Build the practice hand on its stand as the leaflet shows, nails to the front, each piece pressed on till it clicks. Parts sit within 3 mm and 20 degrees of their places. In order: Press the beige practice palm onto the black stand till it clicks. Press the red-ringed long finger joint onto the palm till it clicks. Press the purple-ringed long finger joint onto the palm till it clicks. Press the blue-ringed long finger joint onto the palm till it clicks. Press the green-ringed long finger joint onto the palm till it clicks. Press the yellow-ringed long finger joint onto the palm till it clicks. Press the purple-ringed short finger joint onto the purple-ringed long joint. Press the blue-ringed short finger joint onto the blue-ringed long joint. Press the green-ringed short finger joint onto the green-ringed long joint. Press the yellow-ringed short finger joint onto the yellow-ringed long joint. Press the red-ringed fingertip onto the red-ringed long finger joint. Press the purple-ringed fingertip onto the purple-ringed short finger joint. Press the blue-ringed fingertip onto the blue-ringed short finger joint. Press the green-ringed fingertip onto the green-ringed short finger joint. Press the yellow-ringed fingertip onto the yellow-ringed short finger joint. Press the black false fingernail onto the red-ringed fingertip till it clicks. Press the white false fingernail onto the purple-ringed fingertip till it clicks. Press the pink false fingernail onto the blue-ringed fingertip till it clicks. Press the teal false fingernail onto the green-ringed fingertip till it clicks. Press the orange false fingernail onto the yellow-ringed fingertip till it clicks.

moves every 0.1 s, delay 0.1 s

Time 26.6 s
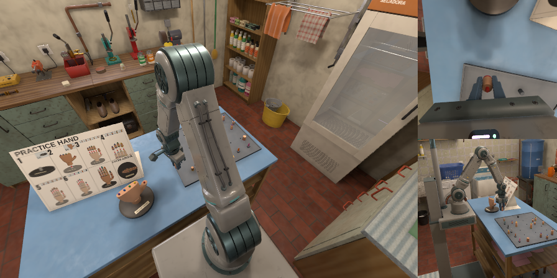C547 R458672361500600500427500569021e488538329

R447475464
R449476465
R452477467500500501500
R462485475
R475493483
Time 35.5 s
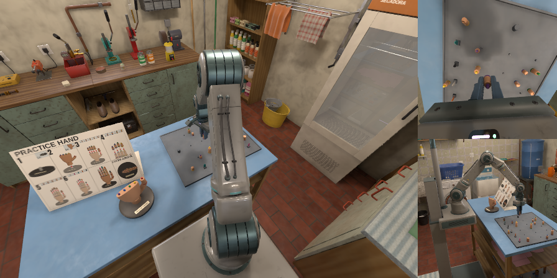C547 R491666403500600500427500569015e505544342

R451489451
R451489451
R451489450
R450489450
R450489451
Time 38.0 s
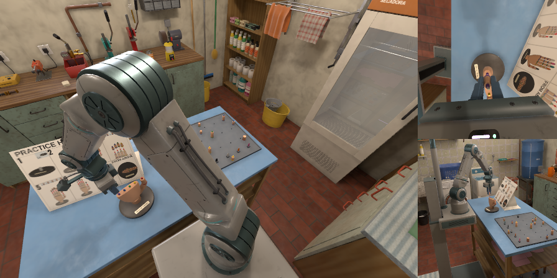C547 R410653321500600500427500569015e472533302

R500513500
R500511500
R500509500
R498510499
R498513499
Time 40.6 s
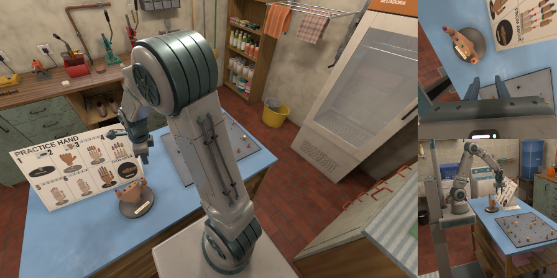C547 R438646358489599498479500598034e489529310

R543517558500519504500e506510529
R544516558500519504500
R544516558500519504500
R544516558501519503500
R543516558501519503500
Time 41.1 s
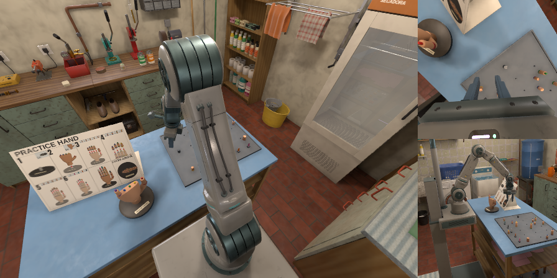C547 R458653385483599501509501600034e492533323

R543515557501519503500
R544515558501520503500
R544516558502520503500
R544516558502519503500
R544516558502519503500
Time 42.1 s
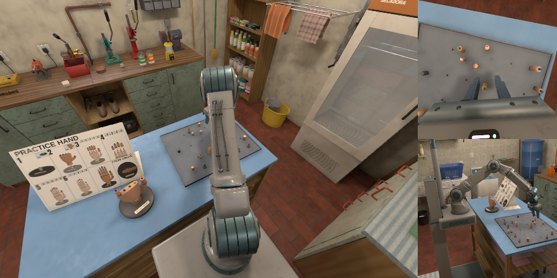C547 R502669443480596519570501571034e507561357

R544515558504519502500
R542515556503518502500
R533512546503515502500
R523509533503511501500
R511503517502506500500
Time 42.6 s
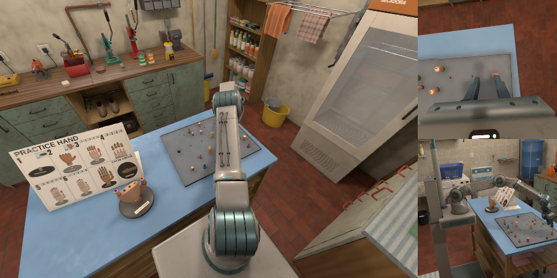C547 R523677469484594529588501548034e516587370

R503500506
hold
hold
R501508502
R502517502501500500500
R502527502
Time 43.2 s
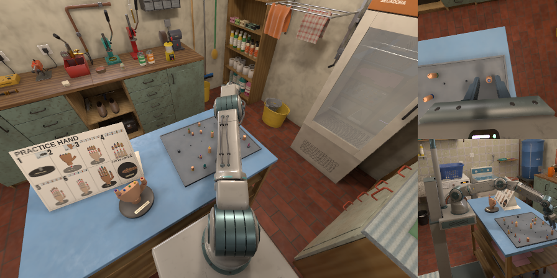C547 R525678472485594530589500545034e518593372

R501529501
R500526500
R500518501
R500508500
hold
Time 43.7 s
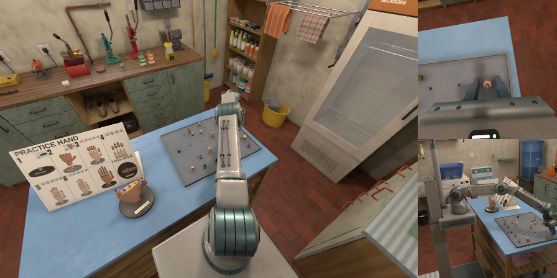C547 R525690473485594531590500545034e519602374

hold
R500500500500500500466
hold
hold
hold
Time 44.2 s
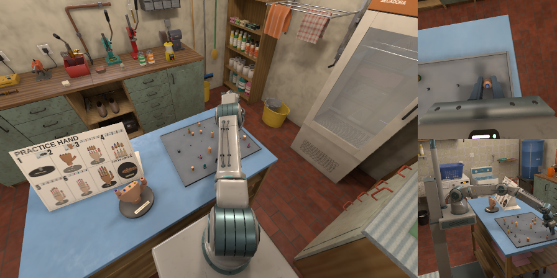C547 R525691473485594531590500545018e520602374

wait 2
R500487500
R498474498500499500500
R492460490500495500500
R483458478500489500500
R472466463500484500500e488438481
R462480450499480501500e486441477
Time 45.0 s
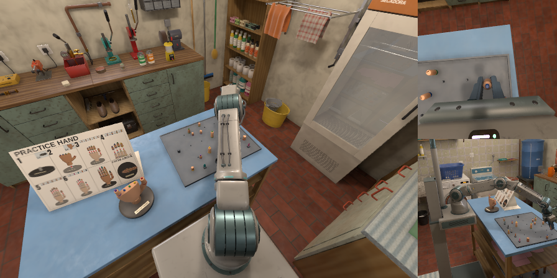C547 R522678469483594530586499551018e518588371

R456489443499479501500e488446475
R455490442499479500500
R455489442499479500500
R455489442499478500500
R455489443499478500500
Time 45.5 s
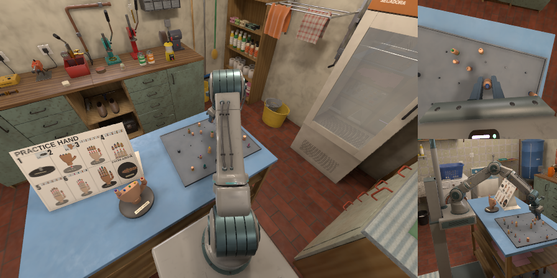C547 R499670439472594521561500580018e512558356

R456489442500479500500
R456489442500479500500
R456490442499479500500
R455490443499479500500
R455489443499479500500
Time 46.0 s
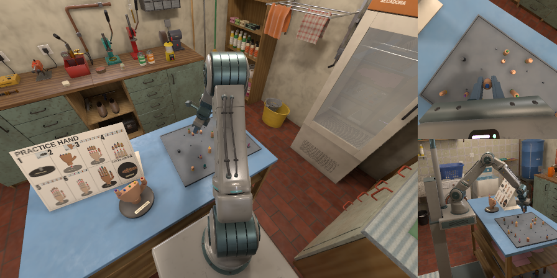C547 R479664413467594511531499595018e509546345

R456489442500479500500
R457489442499479500500
R457489442499479500500e485485476
R457489443499479500500e484487476
R456489442500479500500e485488477
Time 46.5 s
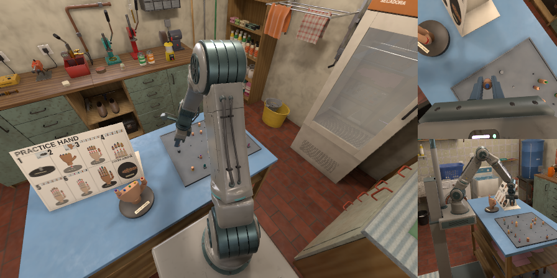C547 R457659384466594499495500600018e504537333

R457489442500479500500e486490478
R458488442500479500500e485491479
R458489443499479500500e484493481
R457489443499479500500
R457489443500479500500
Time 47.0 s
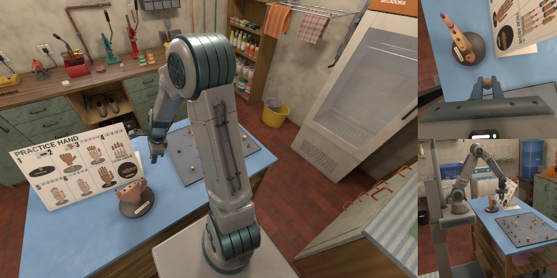C547 R435653355469594486459500591018e496531321

R458488443500479500500
R461489446500480500500
R470495459499485501500
R480500473499490501500
R490502488500495500500
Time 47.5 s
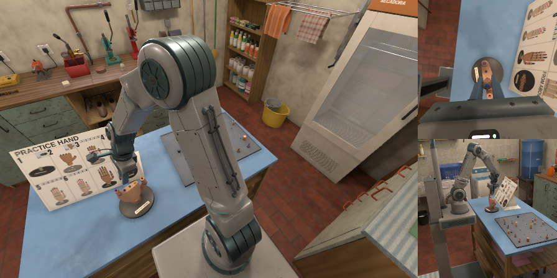C547 R416648328475594477431500572018e488531315

R497500496500498500500
hold
hold
hold
hold
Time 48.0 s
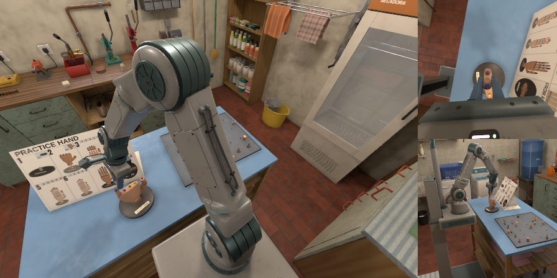C547 R413648325476594475428500569018e486531315

R499507500
R498514500
R498518499
R499516500
R500513500
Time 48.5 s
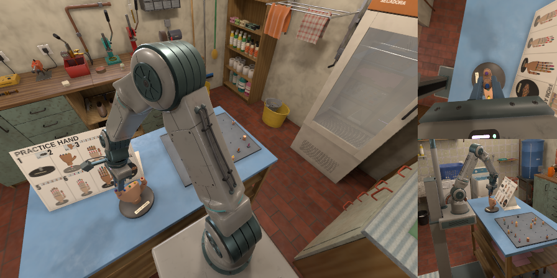C547 R412654324476594475428500569018e483534318

R500510501
R500509500
R499510500
R499512500
R499513500
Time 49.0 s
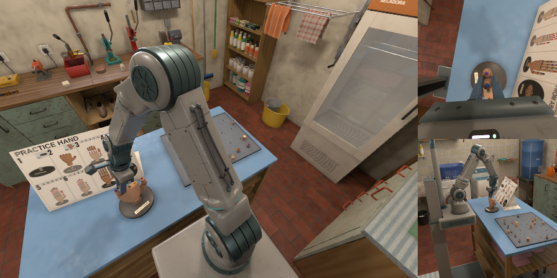C547 R412658325476594475428500569018e481536321

R498510500
R498510500
hold
hold
R499505500
R500501500500500500512
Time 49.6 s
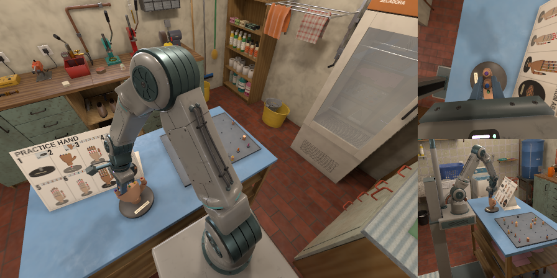C547 R412659325475594475428500569018e480536321

hold
R500500500
R500499500
R500497500
R500486500
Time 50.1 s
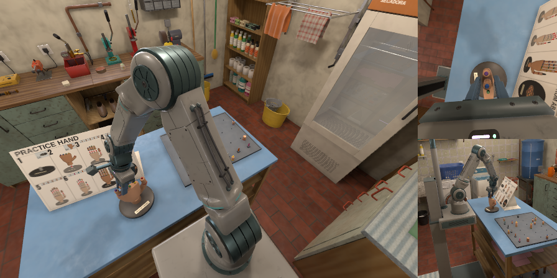C547 R413658325475594475428500569030e482536321

R501471501
R505452505501500499500
R512444512502500498500
R526457529503500497500
R540480546504500496506
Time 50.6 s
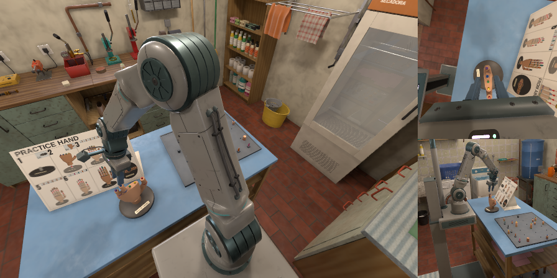C547 R417638330477595477428499569030e492528310

R548503556504500495500
R549516556504500495500
R548524554504500495500e503507521
R547525555504500496500
R547525555504500496500
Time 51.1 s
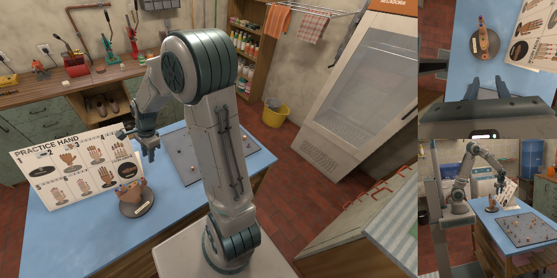C547 R439643355484597483428500569036e496529315

R548525555504500497500
R548525554504500497500
R547524554504500496500
R547524554504501496500
R547524555504501496500
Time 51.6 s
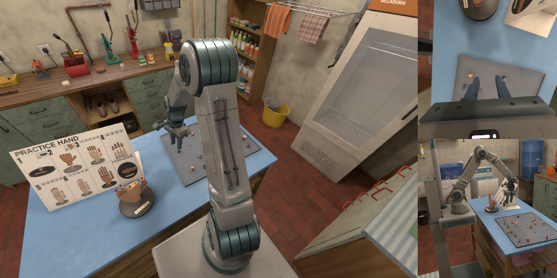C547 R463656382490599489427500569036e500536330

R548524555504500497500
R548524554504500496500
R547524554504500496500
R546524554504500496500e510531531
R546524554504500497500e511534530
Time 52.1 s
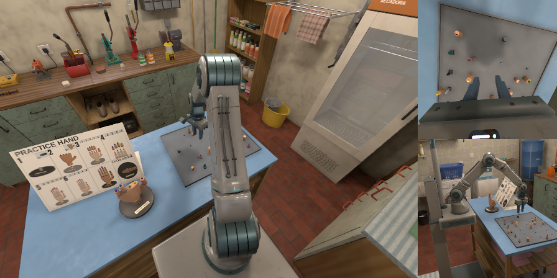C547 R487668409496600495428500569036e506548347

R544523551504500497500
R536518542503500497500
R525513530503500498500
R513506516
R504502506
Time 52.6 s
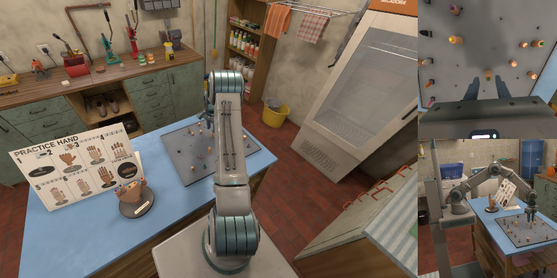C547 R505678430500600500428500569036e512564360

hold
hold
hold
hold
R499508500
R498517500499500500500
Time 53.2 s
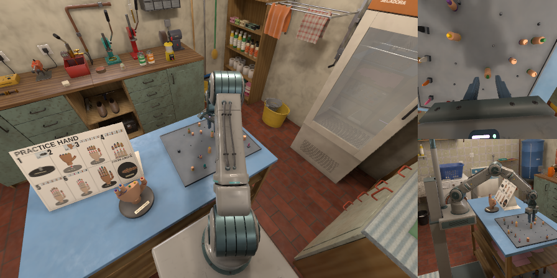C547 R505679431500600501428499569036e512565361

R499527500
R499529500
R500526500
R500518500
R500509500
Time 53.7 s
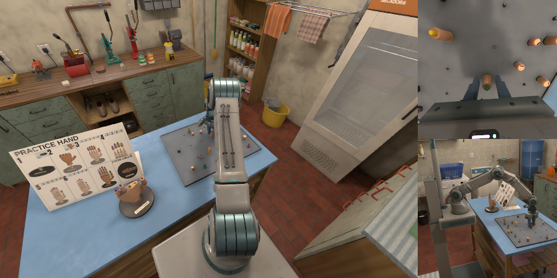C547 R505690431500600499428500569036e512572365

hold
R500500500
R500500500500500500464
hold
hold
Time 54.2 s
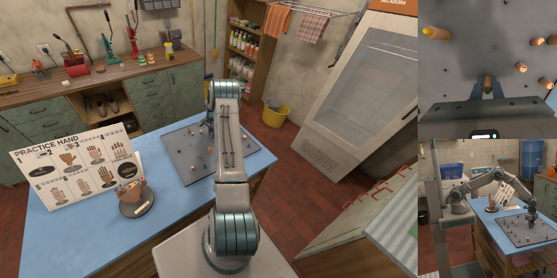C547 R505692431500600499428500569018e512574365

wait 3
R500488500
R499475498
R493460491
R484456480
R471464467
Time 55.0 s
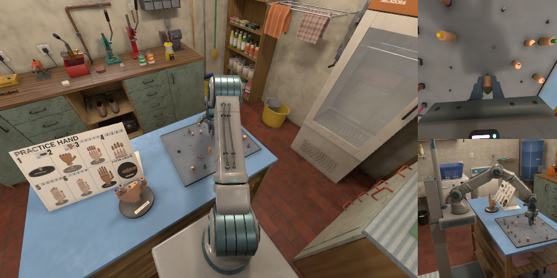C547 R504683429500600500428500569018e512567362

R461477455
R456486449e475467470
R456486449e474469469
R456486449
R456485449
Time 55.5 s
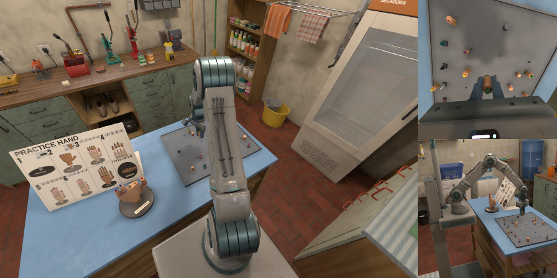C547 R485671408500600500428500569018e502549347

R456486448
R456486449
R456486449500500501500
R456485449
R456485448
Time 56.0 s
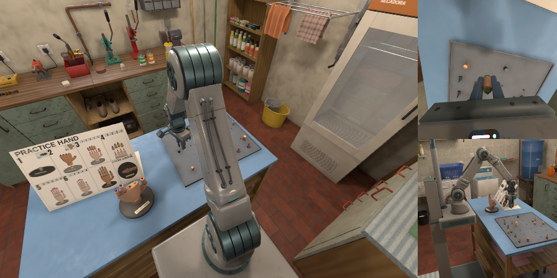C547 R463663383500600500428500569018e492538331

R456485448
R455486449
R455486449e485492469
R456485449
R456485448
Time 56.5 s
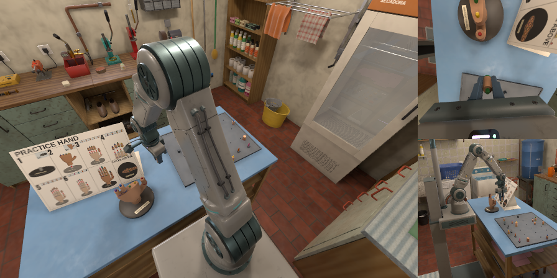C547 R439655354500600500428500569018e484531312

R457485450
R459487453
R468492463
R479498475
R490501488
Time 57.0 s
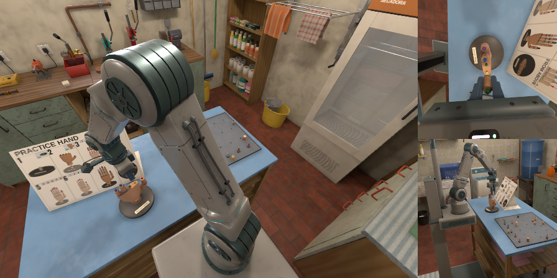C547 R421649333500600500428500569018e479530304

hold
hold
hold
hold
R500507501
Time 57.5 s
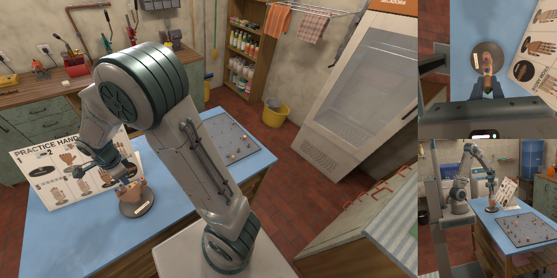C547 R418649330500600499428500569018e478530303

R499514501
R499517501
R500515501
R501512500
R501511500
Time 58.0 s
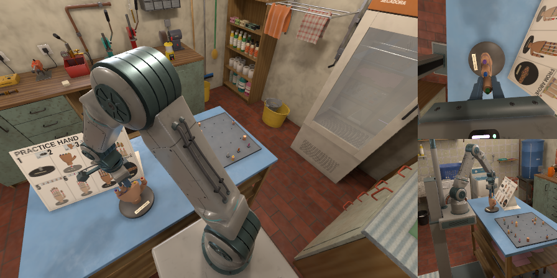C547 R418656330500600499428500569018e475533306

R500510500
R500509500
R500510501
R499512501
R499511501
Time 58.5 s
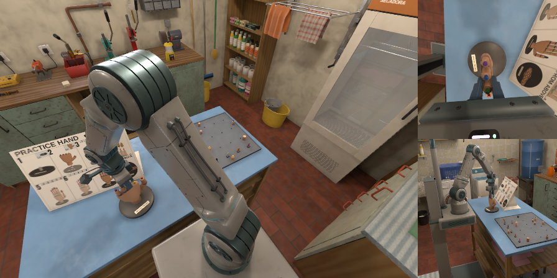C547 R418659330500600499428500569018e472534307

hold
hold
R500504501
R500501500500500500512
hold
R500500500
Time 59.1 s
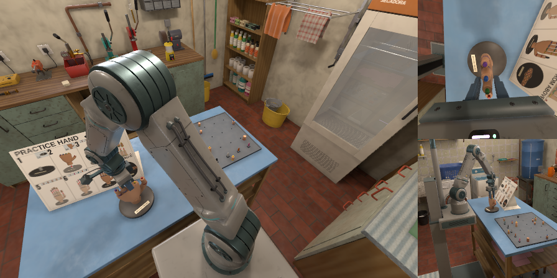C547 R418660330500600499428500569030e472534307

hold
R500497500
R500487500
R501474500
R504456502
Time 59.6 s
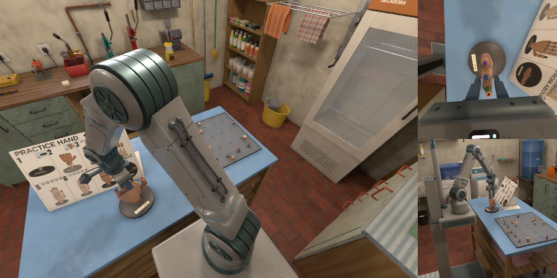C547 R418657330500600499428500569030e473534306

R509447507
R524456520
R540476533500500500505
R550499541
R551514543
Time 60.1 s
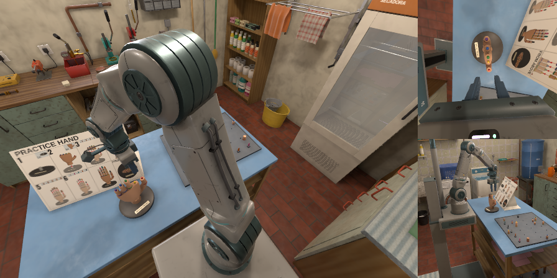C547 R429638339499600500428499569035e488526301

R550523542
R549525542
R549526542
R549525542e502508526
R550526542
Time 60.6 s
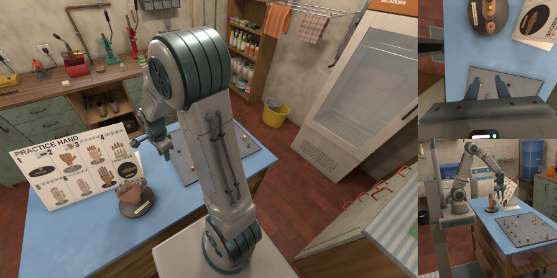C547 R454650360499600500428500569035e493527310

R549525541
R550525542
R549525542500500499500
R549525542
R549525541
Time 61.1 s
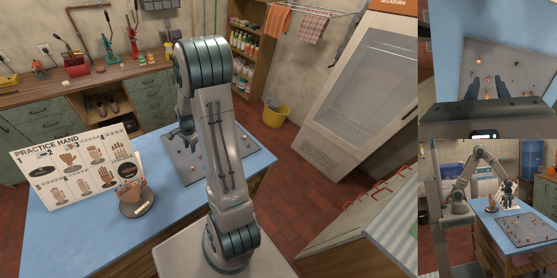C547 R479663381500600499428500569035e497534327

R549525541
R545525538
R533524528
R520522517
R508514507
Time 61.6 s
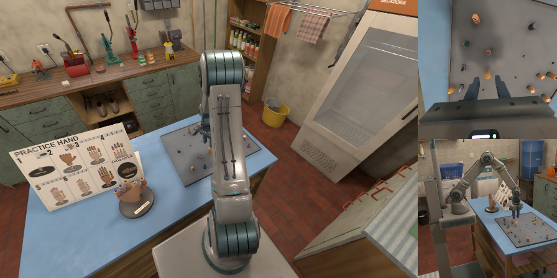C547 R500677399500600499428500569035e508547346

R502506502
hold
hold
hold
R499507500
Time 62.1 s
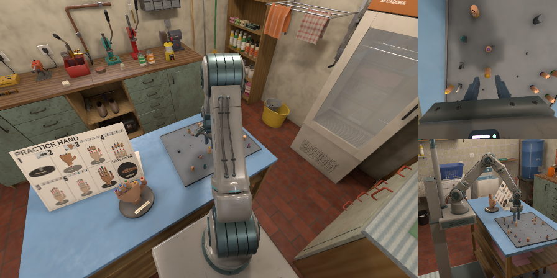C547 R501678400500600500428500569035e508548347

R498516500501500499500
R498526500
R499529500
R501525500
R501517500
